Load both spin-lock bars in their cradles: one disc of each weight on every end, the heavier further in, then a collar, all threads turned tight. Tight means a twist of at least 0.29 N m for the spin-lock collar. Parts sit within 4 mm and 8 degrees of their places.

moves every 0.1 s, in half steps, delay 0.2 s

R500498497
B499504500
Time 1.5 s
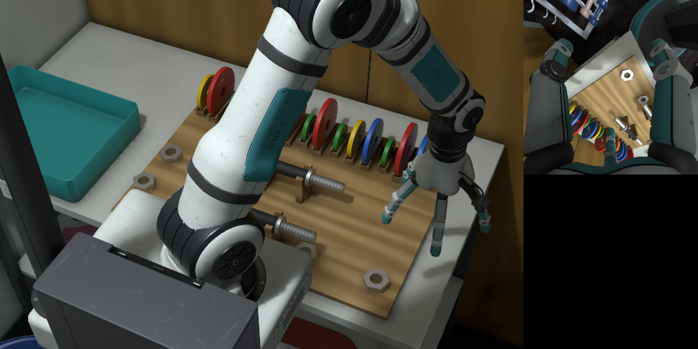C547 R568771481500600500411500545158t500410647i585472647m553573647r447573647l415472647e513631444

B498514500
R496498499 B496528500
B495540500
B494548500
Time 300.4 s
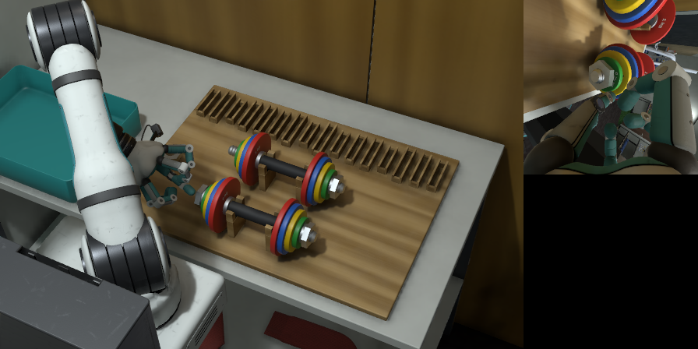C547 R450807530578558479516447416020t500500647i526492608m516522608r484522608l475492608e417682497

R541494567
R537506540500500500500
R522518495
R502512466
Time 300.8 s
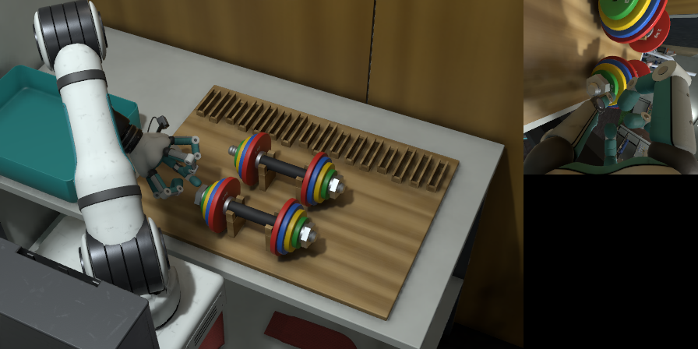C547 R453807535578558479516448416020t500500647i526492608m516522608r484522608l475492608e421684499

R487504459
R481510456
R483522461
R488532470t500495503
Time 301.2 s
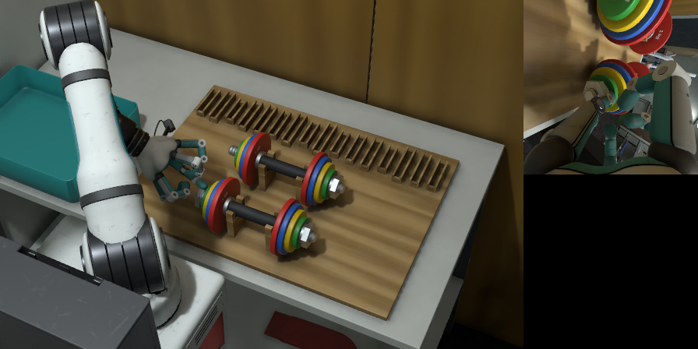C547 R456809534579558479516447417022t500503645i526492608m516522608r484522608l475492608e420684499

R495538481t500494503
R501544493
R505544504
R495536503
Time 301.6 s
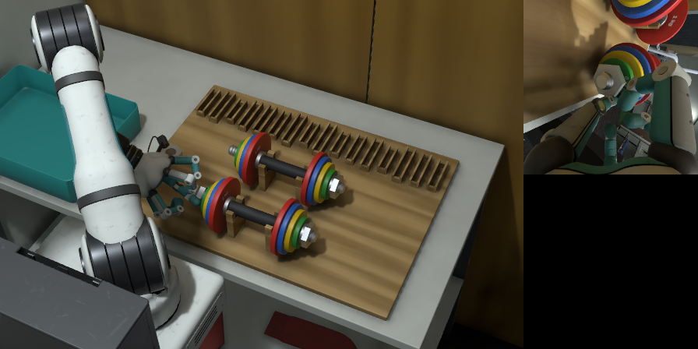C547 R453815528579558479516447417024t500505643i526492608m516522608r484522608l475492608e417686500

R481520498
R474480494t500495503
R475442495t500501500
R493426505
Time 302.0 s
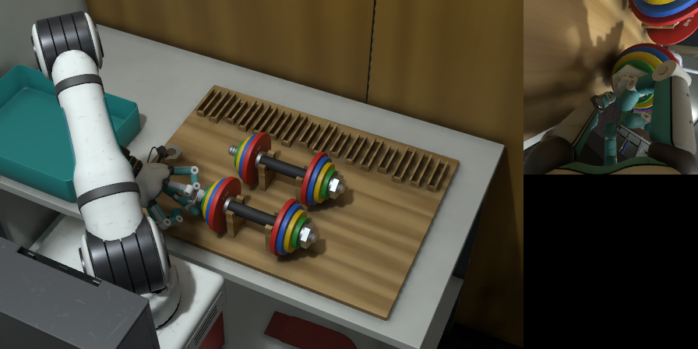C547 R451822528579558479516447417021t500499647i526492608m516522608r484522608l475492608e415692503

R513432513
R518458510
R514486499
R509498495
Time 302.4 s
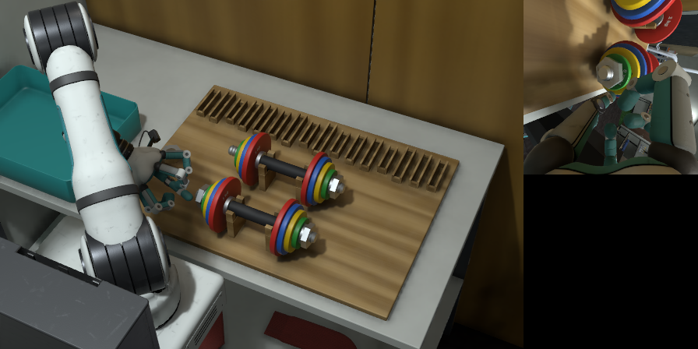C547 R449809529578558479517448416020t500500647i526492608m516522608r484522608l475492608e417682497

hold
hold
hold
R505494509496498502500
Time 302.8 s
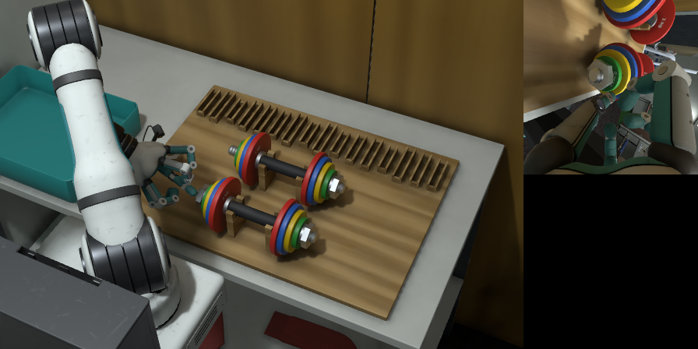C547 R451807529579558479516447417020t500500647i526492608m516522608r484522608l475492608e418681496

R513492526492498504500
R523494542487496507500
R528500548484496507500
R523504532486496504500
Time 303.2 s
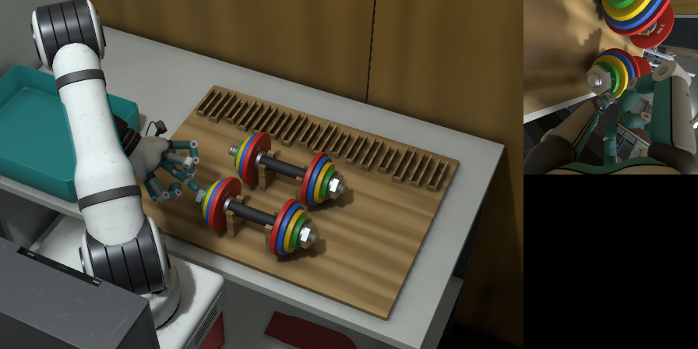C547 R453807533578559477518444419020t500500647i526492608m516522608r484522608l475492608e419682497

R511508509492498504500
R502508491
R499506486
R495506483
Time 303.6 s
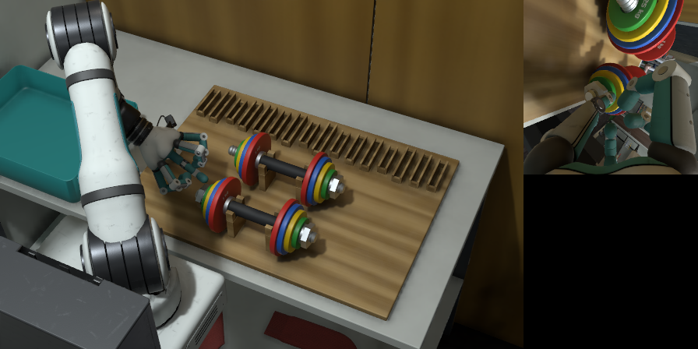C547 R457808539576560473522438425020t500500647i526492608m516522608r484522608l475492608e423685501

R494506479
R493506477
R495508478
R495510478
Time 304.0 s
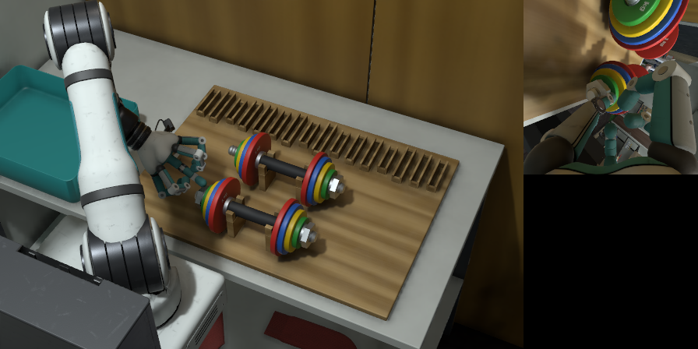C547 R456809537576559474523438425021t500501646i526492608m516522608r484522608l475492608e422685501

R496510476t500498501
hold
Rt500497501
hold
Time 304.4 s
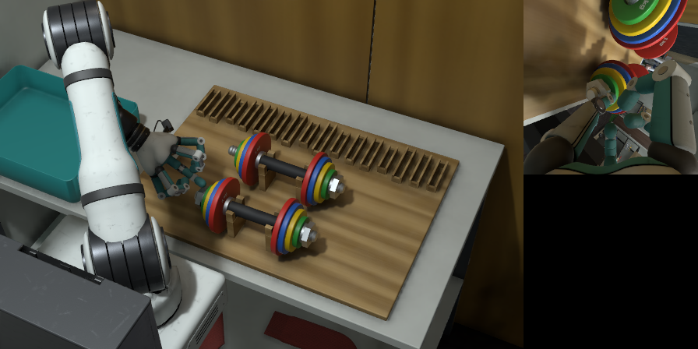C547 R456809537577559475523439424021t500501646i526492608m516522608r484522608l475492608e422684500

hold
R497506485
R498502490
R495498496t500498501
R492492504
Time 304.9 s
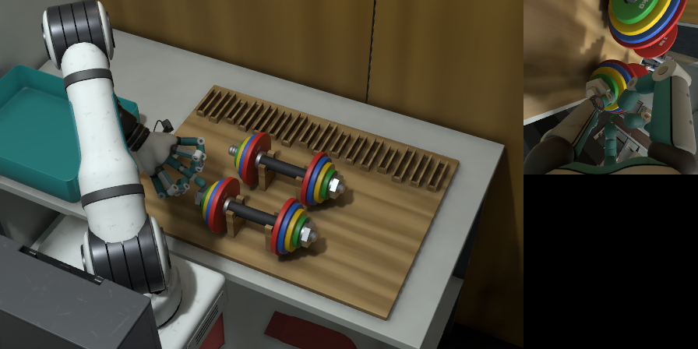C547 R456808536577559475523439424020t500500646i526492608m516522608r484522608l475492608e421684500

R484484513t500499501
R480476518
R486478511506504499500t500502499
R493482505511510496500
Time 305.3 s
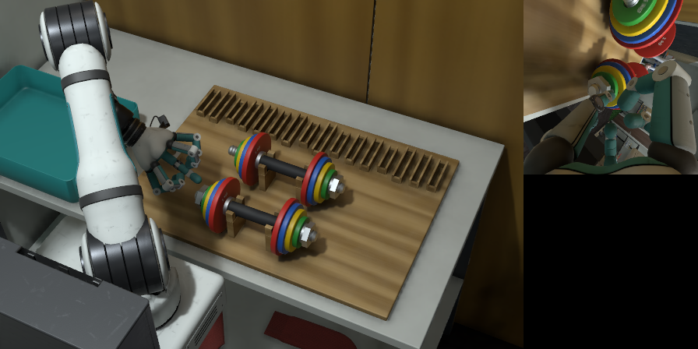C547 R453806538576560474523438425021t500498647i526492608m516522608r484522608l475492608e421684500

R494480501518514494500
R492478501521516494500
R492480501518514494500
R496484502515510494500
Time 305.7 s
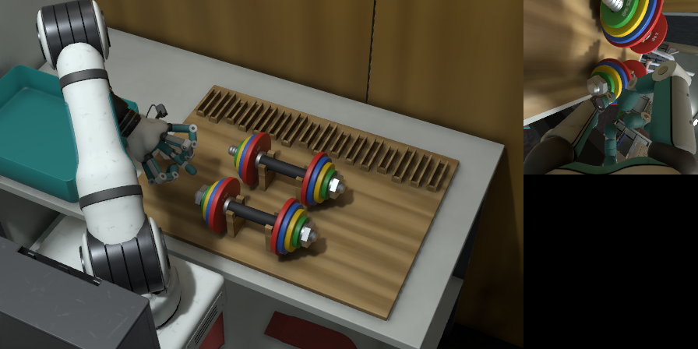C547 R451802540576560474514445418020t500500646i526492608m516522608r484522608l475492608e421683498

R498490499508506496500
hold
hold
hold
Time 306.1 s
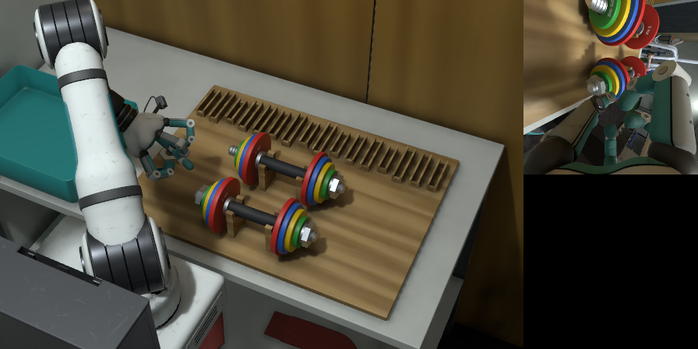C547 R450799541576559474507452412020t500500646i526492608m516522608r484522608l475492608e420681497

Rt500495502i501500504m501501504r500501504l499500504
Rt500473509i509497521m506508521r494508521l491497521
Rt500442509i532489537m520527537r480527537l468490537
Rt500430501i547484532m529540532r471540532l452484532
Rt500444493i549484515m530541515r470541515l451484515
Rt500465491r481526502
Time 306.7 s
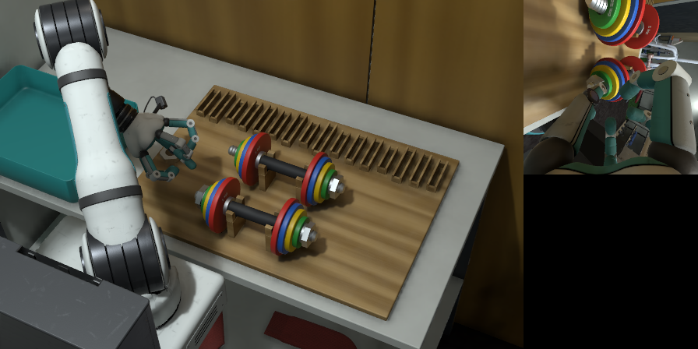C547 R450799541576559473507452413039t500483653i530490623m519526623r481526623l470490623e420681497

Rt500483494r491513499l486495499
Rm503504499r497504499
hold
R500498503506500499500t500508500i496501500m498497500r502497500l504502500
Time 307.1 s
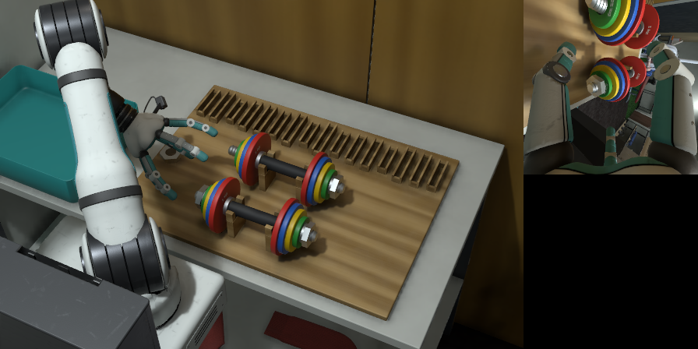C547 R450799541576559473507452413158t500414649i583473647m551570647r449570647l417473647e420681497

R498500509514502496500t500512500i493502500m495493500r504495500l507503500
R493504518528504491500t500511500i491503500m494492500r506493500l509503500
R489508532545506485500t500508500i490503500m494492500r506492500l510503500
R487510544561508485500t500505500i490503500m494492500r506491500l510503500
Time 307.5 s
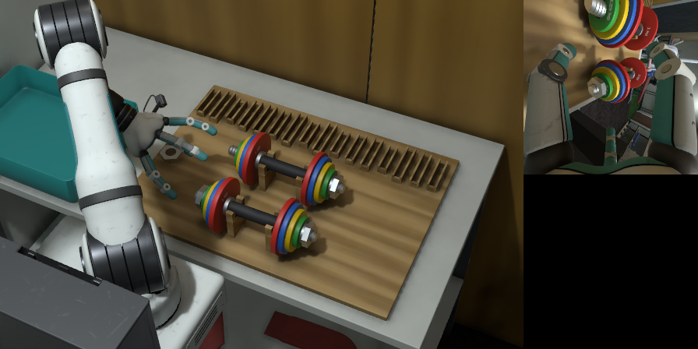C547 R450799542577559476506456410153t500418647i580474647m550569647r449569647l419474647e420681497

R484512549568510489500t500504500i490503500m494491500r506491500l509503500
R484512551570510493500t500504500i490504500m494491500r506491500l509503500
R486512553572510497500t500505500i489504500m494491500r506491500l509503500
R486512553574510504500t500507500i496502500m494492500r506492500l509503500
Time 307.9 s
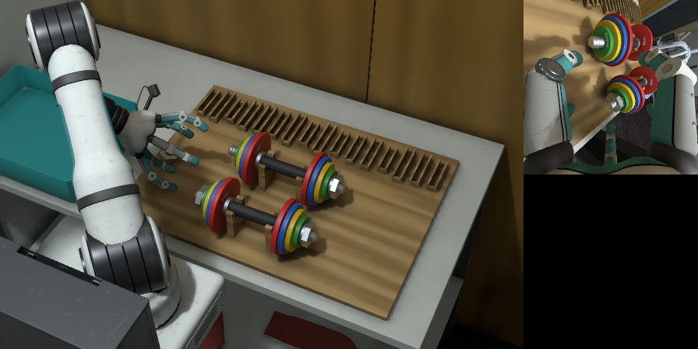C547 R447802552582557495497496400129t500427647i568478647m542558647r457559647l431478647e416684498

R484512554573510508500t500508500i496501500m497497500r503497500l503501500
R484512554572512512500t500508500i496501500m498497500r503497500l503501500
R484512554572512520500t500497500i498500500r501499500l501500500
R486512553569512523500t500504500i487504499m491488499r508488499l514504499
